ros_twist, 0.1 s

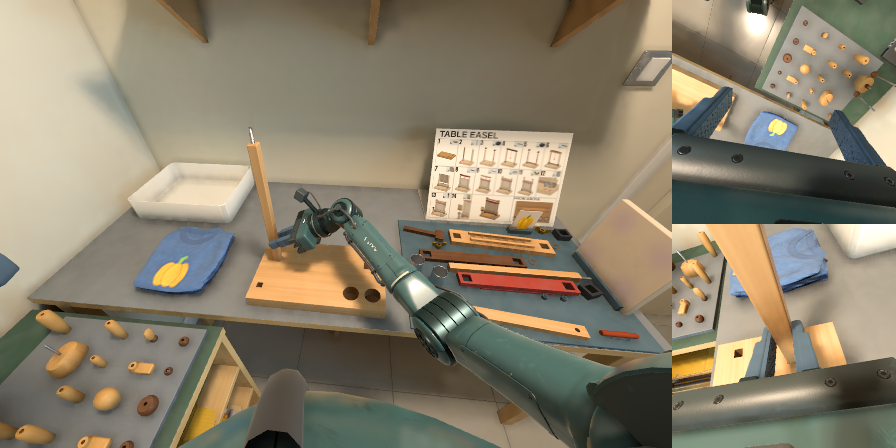R 601 60 106, 23 84 -49, 96 -27 -1, 19. L 290 300 410, 0 0 -100, 0 100 0, 110. Base. Camera 111 -15 575, 74 -13 -66, -17 -99 0

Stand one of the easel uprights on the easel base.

right_twist: {linear: {x: 0.000, y: 0.000, z: -0.007}, angular: {x: 0.00, y: 0.00, z: 0.00}}
right_gripper: {position: 0.000}
left_twist: {linear: {x: 0.000, y: 0.000, z: 0.000}, angular: {x: 0.00, y: 0.00, z: 0.00}}
left_gripper: {position: 0.110}
cmd_vel: {linear: {x: 0.000, y: 0.000}, angular: {z: 0.00}}
